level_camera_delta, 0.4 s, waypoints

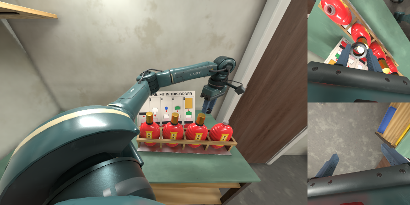R 455 248 -142, 0 100 0, -56 0 83, 110. L 266 299 411, -1 100 0, -85 -1 -52, 40. Base. Head 56 32. Camera 591, 0 54 84, 100 0 0

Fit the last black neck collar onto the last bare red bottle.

R500500500 L617532494501500499497 B500500500
